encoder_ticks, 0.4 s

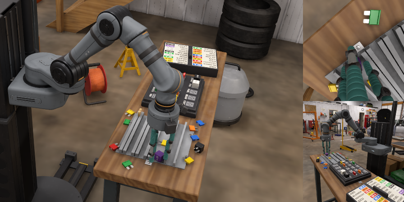R joints 37 -12 31 99 -15 59 53, 530 -254 35, 0 0 -100, -100 7 0, 44. Torso joints 732. Base. Camera 499 -1274 927, -1 83 -55, 99 8 11
2467,1916,2398,3175,1873,2714,2651,44,732,0,0,2048

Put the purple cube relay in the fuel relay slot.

2476,1903,2403,3182,1878,2698,2659,44,732,0,0,2048
